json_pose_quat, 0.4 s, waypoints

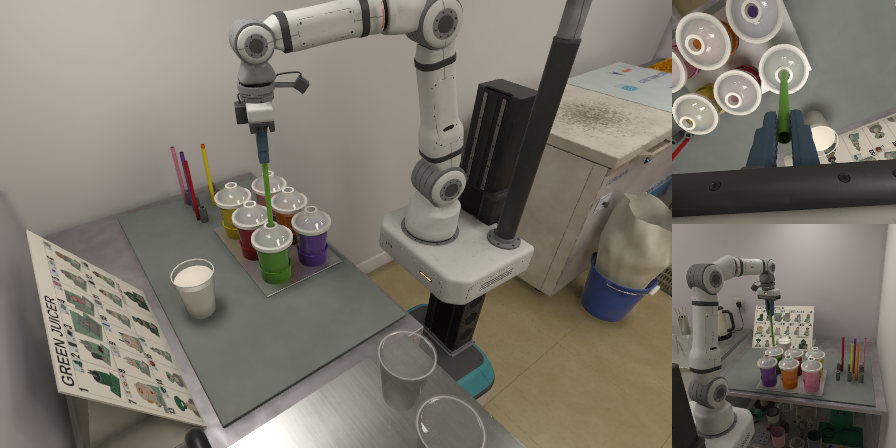R 512 -82 359, 0 0 -100, 31 95 0, 11. Base. Camera 803 656 757, -43 -68 -59, -84 54 1
{"arm": {"position": [0.512, -0.082, 0.359], "rotation": [0.001, 0.156, 0.988, 0.000], "gripper": 0.011}, "base": [0.000, 0.000, 0.000]}

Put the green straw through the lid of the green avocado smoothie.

{"arm": {"position": [0.511, -0.083, 0.256], "gripper": 0.010}}
